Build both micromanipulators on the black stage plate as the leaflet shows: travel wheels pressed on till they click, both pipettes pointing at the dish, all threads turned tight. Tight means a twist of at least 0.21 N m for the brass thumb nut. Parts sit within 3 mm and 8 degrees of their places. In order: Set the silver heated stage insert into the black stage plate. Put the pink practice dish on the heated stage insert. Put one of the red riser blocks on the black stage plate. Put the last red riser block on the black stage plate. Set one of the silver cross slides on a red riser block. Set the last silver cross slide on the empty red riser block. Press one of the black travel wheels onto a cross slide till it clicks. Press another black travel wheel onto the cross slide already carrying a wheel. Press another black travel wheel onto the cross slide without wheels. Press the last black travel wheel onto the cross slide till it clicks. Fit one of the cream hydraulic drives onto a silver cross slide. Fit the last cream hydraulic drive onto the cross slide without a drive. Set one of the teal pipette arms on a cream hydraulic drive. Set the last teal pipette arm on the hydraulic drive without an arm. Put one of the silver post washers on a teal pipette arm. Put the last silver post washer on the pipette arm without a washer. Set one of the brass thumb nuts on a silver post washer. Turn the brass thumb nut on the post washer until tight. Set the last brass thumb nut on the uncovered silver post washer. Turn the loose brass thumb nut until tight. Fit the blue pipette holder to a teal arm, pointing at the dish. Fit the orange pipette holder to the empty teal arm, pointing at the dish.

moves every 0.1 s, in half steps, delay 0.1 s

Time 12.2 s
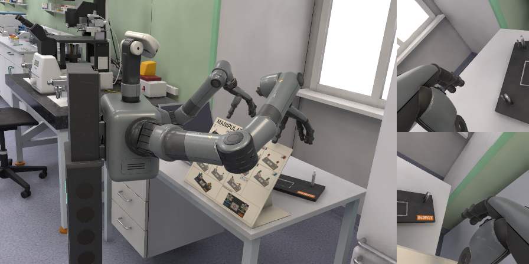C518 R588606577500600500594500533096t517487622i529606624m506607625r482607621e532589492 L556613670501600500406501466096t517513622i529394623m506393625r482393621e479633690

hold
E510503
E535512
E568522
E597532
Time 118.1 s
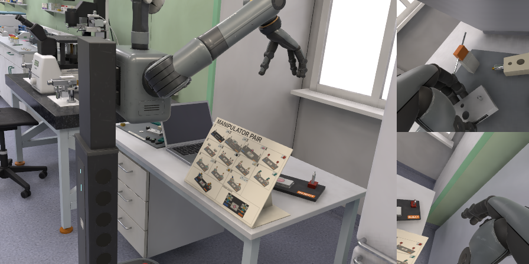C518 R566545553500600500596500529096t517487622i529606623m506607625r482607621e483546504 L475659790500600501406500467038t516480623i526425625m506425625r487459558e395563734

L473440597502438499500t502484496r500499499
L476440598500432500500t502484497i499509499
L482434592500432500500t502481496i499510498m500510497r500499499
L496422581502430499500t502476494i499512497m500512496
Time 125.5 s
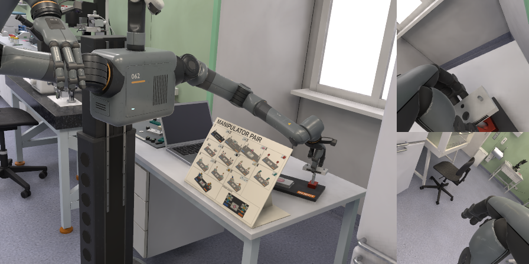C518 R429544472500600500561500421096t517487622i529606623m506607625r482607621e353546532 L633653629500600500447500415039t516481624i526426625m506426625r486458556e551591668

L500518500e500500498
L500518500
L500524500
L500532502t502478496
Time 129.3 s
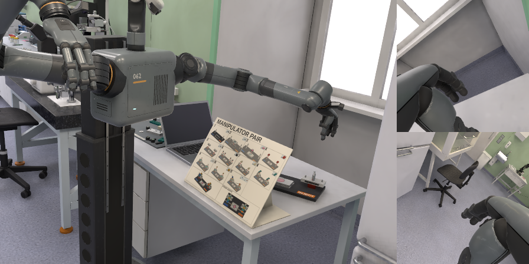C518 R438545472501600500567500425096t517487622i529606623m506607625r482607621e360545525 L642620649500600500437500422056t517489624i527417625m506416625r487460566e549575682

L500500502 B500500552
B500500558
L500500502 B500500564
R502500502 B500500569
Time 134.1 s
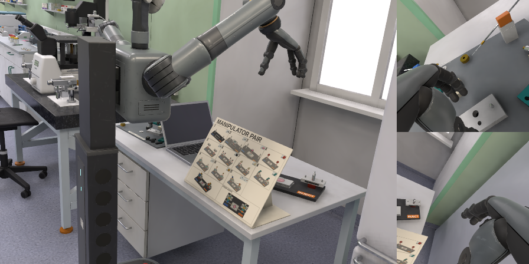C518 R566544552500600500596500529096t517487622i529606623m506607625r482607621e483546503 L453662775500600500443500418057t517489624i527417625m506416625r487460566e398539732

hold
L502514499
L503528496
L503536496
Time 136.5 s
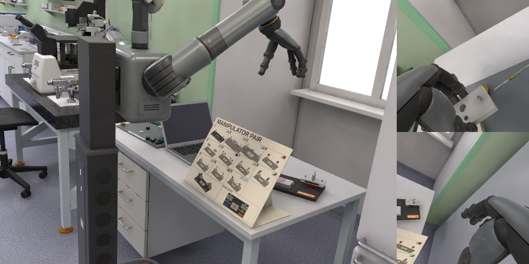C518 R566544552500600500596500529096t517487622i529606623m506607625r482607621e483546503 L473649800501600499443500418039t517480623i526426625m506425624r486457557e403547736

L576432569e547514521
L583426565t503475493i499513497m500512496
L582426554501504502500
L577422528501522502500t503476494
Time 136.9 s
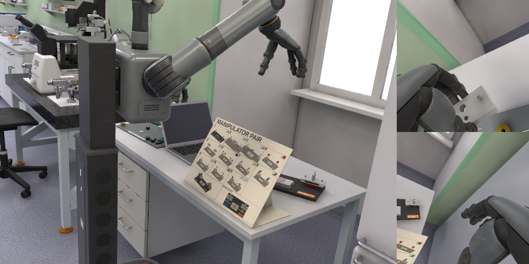C518 R566544552500600500596500529096t517487622i529606623m506607625r482607621e483546503 L492632816500600500442500418038t517480623i526426625m506425624r486457556e414550741

L564422498500542500500
L535434468502560499500
L508452446502570499500t502477494i499512497m500511497
L488466438500572500500
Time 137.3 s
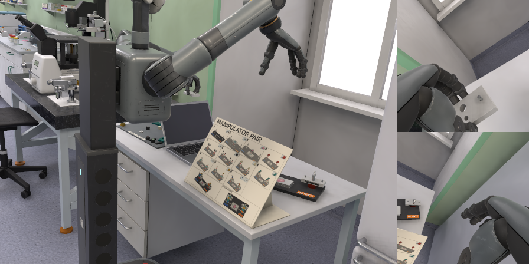C518 R566545552500600500596500529096t517487622i529606623m506607625r482607621e483546503 L501620812500600500419500442038t517480623i526426625m506426624r486457556e415547741

L479474437498574501500t502478495i499511498m500510497
L473480440498576501500t502477495i499512498
L471480439499576498500m500511497
L465480437499574498500
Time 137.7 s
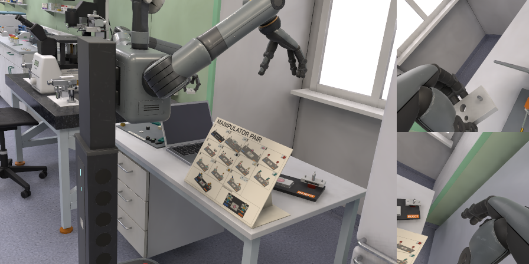C518 R566544552500600500596500529096t517487622i529606623m506607625r482607621e483546503 L495614797500600501400500501038t517481624i526426625m506426624r486457556e411544739

L457480434498570501500
L449482427499560503500
L445482425498546501500
L449486436496526502500
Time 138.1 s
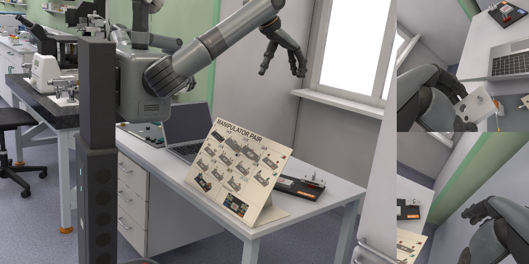C518 R566544552500600500596500529096t517487622i529606623m506607625r482607621e483546503 L486610782501600501410500544039t517481624i526426625m506426624r486457556e405539735

L461494455497510504500
L478500475t502478495i499511498m500510498
hold
hold
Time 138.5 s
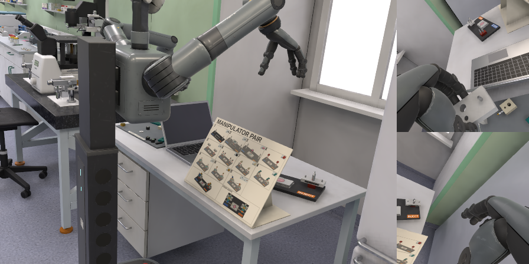C518 R566544552500600500596500529096t517487622i529606623m506607625r482607621e483546503 L481609776500600501412500548039t517481624i526426625m506425625r486457556e401535732

hold
hold
hold
L497498499
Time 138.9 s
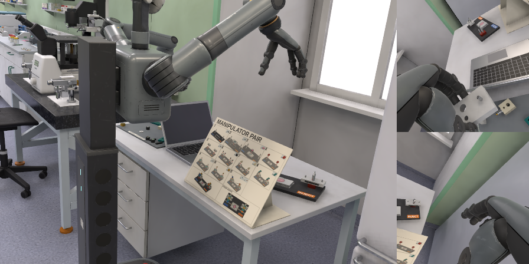C518 R566544552500600500596500529096t517487622i529606623m506607625r482607621e483546503 L481609776500600500412500548039t517481624i526426625m506425625r486457556e401536732

Lt502479495m500510497
L498498501
hold
hold
hold
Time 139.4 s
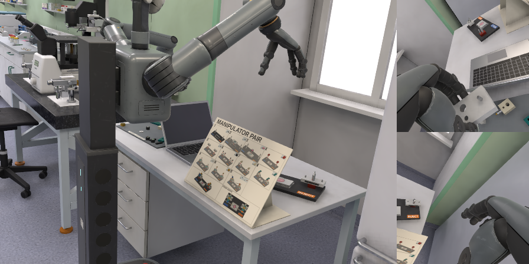C518 R566544552500600500596500529096t517487622i529606623m506607625r482607621e483546503 L480609776500600500412500548039t517481623i526426625m506425625r486457556e401535732

B500500498
B500500491
B500500480
L502498499 B500500467
R500500496 L503498496 B500500457
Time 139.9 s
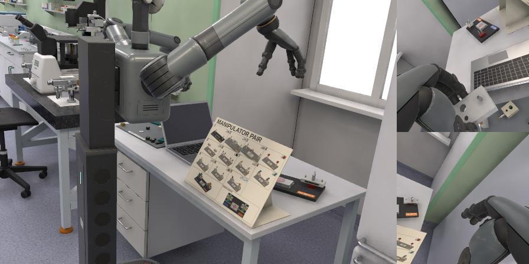C518 R561544544500600500598500522096t517487622i529606623m506607625r482607621e477546501 L491609773500600500415500553039t517481623i526426625m506425625r486457556e407535734

B500500449
R500500496 B500500442
L502498499 B500500436
R499500498 B500500430
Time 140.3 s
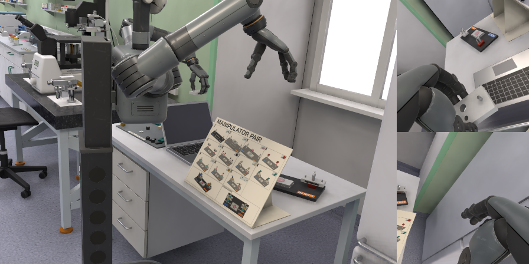C518 R547544523500600500600500504096t517487622i529606623m506607625r482607621e458546496 L520609761500600500426500568039t517481623i526426625m506425625r486457556e428536737

B500500425
B500500421
R499500499 B500500419
B500500419
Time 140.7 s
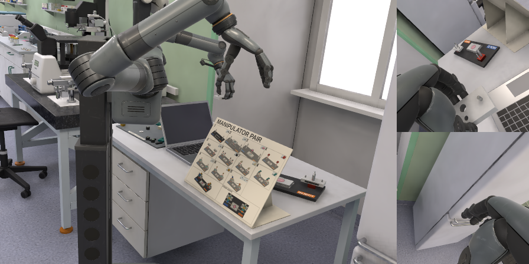C518 R523544500500600500598500481096t517487622i529606623m506607625r482607621e430546495 L552609738500600500444500583039t517481623i526426625m506425625r486457556e457536736

B500500421
L500498500 B500500423
B500500427
B500500432
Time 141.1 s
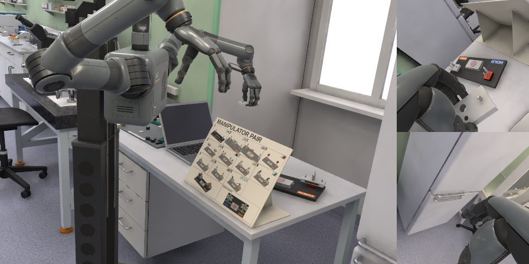C518 R495544484500600500591500459096t517487622i529606623m506607625r482607621e404546500 L578609709500600500464500593039t517481623i526426625m506425625r486457556e485536729

B500500440
B500500447
L497500501 B500500456
B500500466
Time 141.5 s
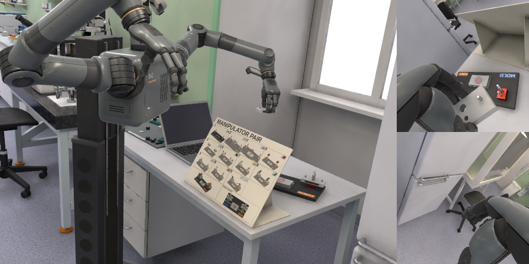C518 R475544477500600500584500446096t517487622i529606623m506607625r482607621e386546508 L591609686500600501479499598039t517481623i526426625m506425625r486457556e504536720

R502500500 L499500504 B500500476
B500500487
R502500502 L499498504
R502500502
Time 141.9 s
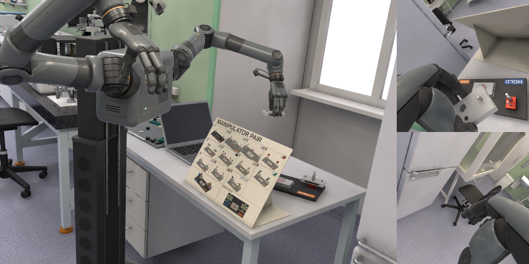C518 R471545475500600500582500443096t517487622i529606623m506607625r482607621e381546510 L593609682500600501483499598039t517481623i526426625m506425625r486457556e509536716

hold
hold
hold
L495512485500506500500
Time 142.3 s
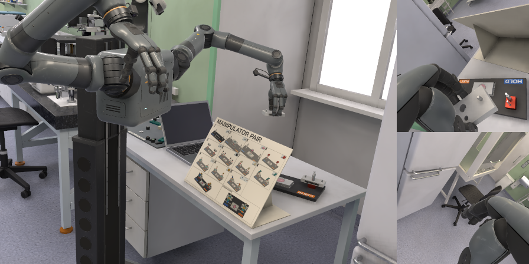C518 R471545476500600500582500443096t517487622i529606623m506607625r482607621e381546510 L593609682500600500483500598039t517481623i526426625m506425625r486457556e509535717

L489530471498514500500
L478556459498528500500
L467578451500542500500
L460594443500554500500
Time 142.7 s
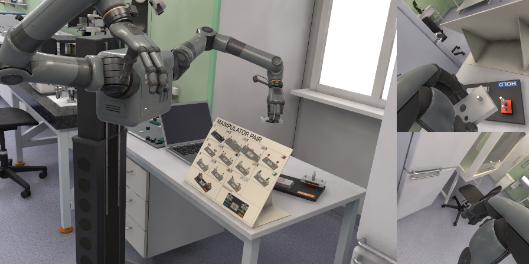C518 R471545476500600500582500443096t517487622i529606623m506607625r482607621e381546510 L587623672500600500508500600039t517481623i526426625m506425625r486457556e513540716

L461600441500560500500
L463600448500558500500
L468594457500550500500
L477576473500534500500
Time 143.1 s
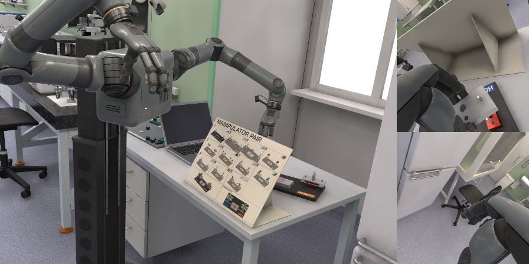C518 R471545476500600500582500443096t517487622i529606623m506607625r482607621e381546510 L581642663500600500543500590039t517481623i526426625m506425625r486457556e523552712

L487552485500520500500
L495524495
L498506498
hold
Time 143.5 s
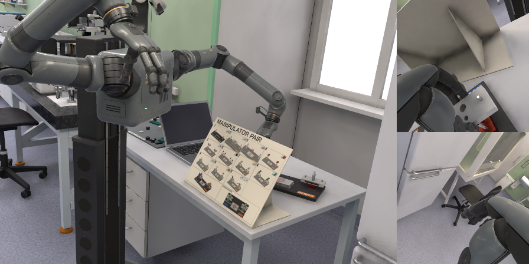C518 R471545476500600500582500443096t517487622i529606623m506607625r482607621e381546510 L579649661500600500551500586039t517481623i526426625m506425625r486457556e526556711

hold
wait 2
L502498498
hold
hold
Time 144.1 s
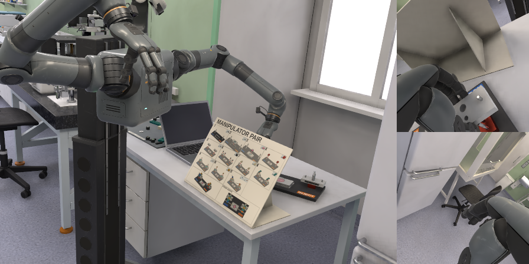C518 R471545476500600500582500443096t517487622i529606623m506607625r482607621e381546510 L579649660500600500551500586039t517481623i526426625m506425625r486457556e526557711

hold
L498502502500504498500
L496506501501506496500
L496514501
L498520502
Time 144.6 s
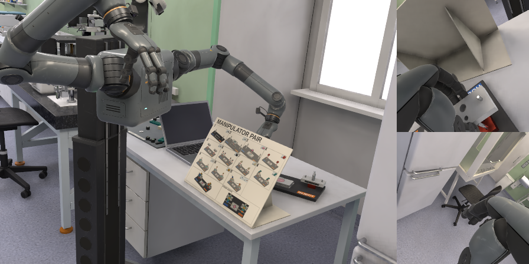C518 R471545476500600500582500443096t517487622i529606623m506607625r482607621e381546510 L579651661502600500553499585039t517481623i526426625m506425625r486457556e526557711

L500522500
L500520500
L500518500
L500518500
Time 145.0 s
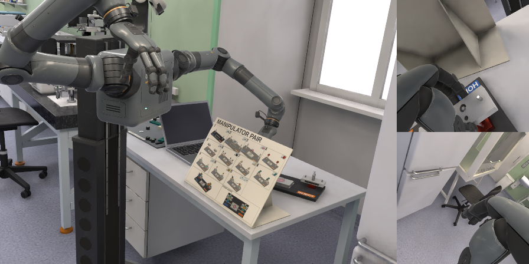C518 R471545476500600500582500443096t517487622i529606623m506607625r482607621e381546510 L579655661501600500553499585039t517481623i526426625m506425625r486457556e527560710

L500524500e509510494
L500528500e510510492
L500530500
L500528500
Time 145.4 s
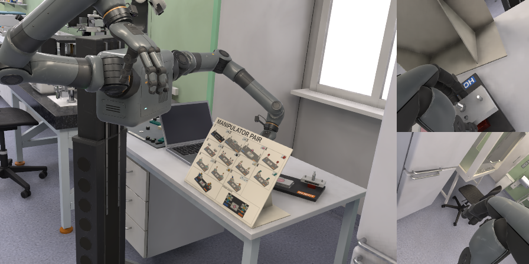C518 R471545476500600500582500443096t517487622i529606623m506607625r482607621e381546510 L579662661501600500553499585039t517481623i526426625m506425625r486457556e529562708

L502520500
L500512500
L500504498
hold
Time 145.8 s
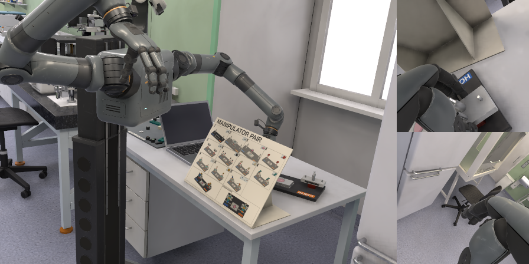C518 R471545476500600500582500443096t517487622i529606623m506607625r482607621e381546510 L579665661502600500553499585039t517481624i526426625m506426625r486457556e530564708

L500500500
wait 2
L503500505
L508500512
L515500519500504500500
L519500526500508498500t502479495i499514497m500512496
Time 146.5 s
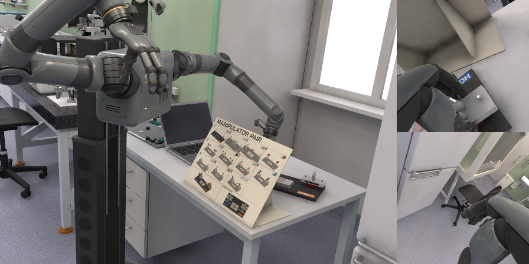C518 R471545475500600500582500443096t517487622i529606623m506607625r482607621e381546510 L579665661501600500554500584039t517479623i526424625m506424625r486457556e530565707

L524502531500510498500t501479495i499518496m500517495
L530502536502510498500t501475492
R507498507 L534500543503510496500t502472490i498525496m500523494
L539502548503512496500t502470487i498529494m500526492
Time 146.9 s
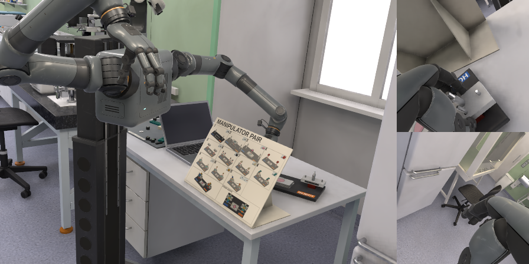C518 R470545475501600501582500443096t517487622i529606623m506607625r482607621e381546510 L582665663500600498560501580038t519471622i527416625m506417625r486457556e532568705

L543502551505512497500t502471487i497532494m500529491
L543502551505514497500t502471487m500530491
L543502549505514495500m500531491
L544502547505514495500
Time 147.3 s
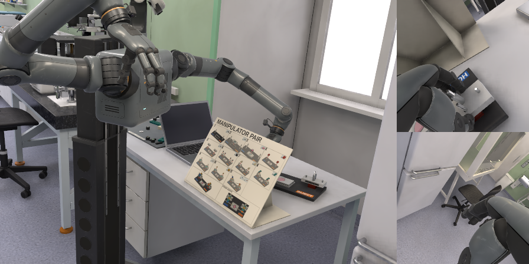C518 R470545475501600501582500443096t517487622i529606623m506607625r482607621e381546510 L587665669500600498569501572037t518468622i527414625m506415626r486457556e535571701

L544502545503514496500
R505496507 L544502543503514496500
L545502541505512495500
L541502539505510495500
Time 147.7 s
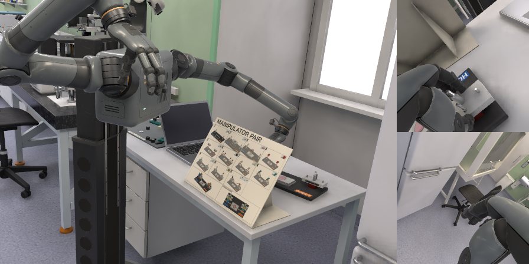C518 R470545475501600501582500443096t517487622i529606623m506607625r482607621e381546510 L592665674500600498576502564037t518468622i527414625m506415626r486457556e539575696

L538502536505510495500
L535502529505508497500
R507498505 L524502523505504495500
L510502512e503488507
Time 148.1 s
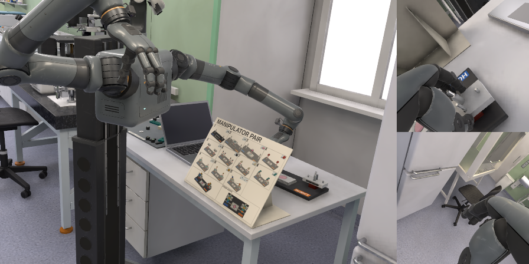C518 R470545475501600501582500443096t517487622i529606623m506607625r482607621e381546510 L596665676500600498580501560037t518468622i527414625m506415626r486457556e541577691

L504502509503500496500
hold
hold
hold
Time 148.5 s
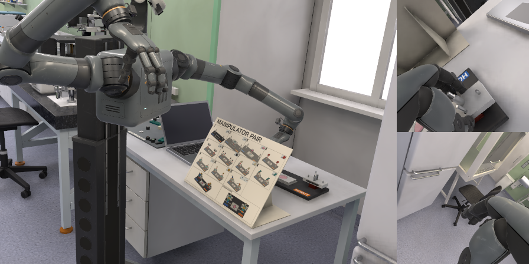C518 R470545475501600500582500443096t517487622i529606623m506607625r482607621e381546510 L595665676501600499580500560037t517470622i527416625m506417626r486457556e541576693

L519502518i498530494m500528492
L528502524
L533502529t503472488
L533502531t503472487i497533494m500530491
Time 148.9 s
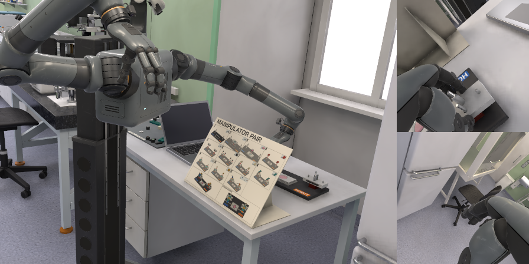C518 R469545475501600501582500443096t517487622i529606623m506607625r482607621e381546510 L597665677500600498581501559037t518468622i527414625m506415626r486457556e542578689

R511498506 L529502528
R511498508 L526502525
L515502517
L503502507
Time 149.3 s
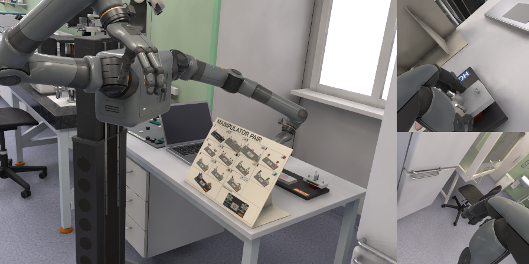C518 R470545475501600501582500443096t517487622i529606623m506607625r482607621e381546510 L599665678500600498581501559037t517468621i527414625m506415626r486457556e543579687

L494502501
L488502498t505469486
L490502498t505468487i498527495m500525493
Lt505469489i498521496m500521494
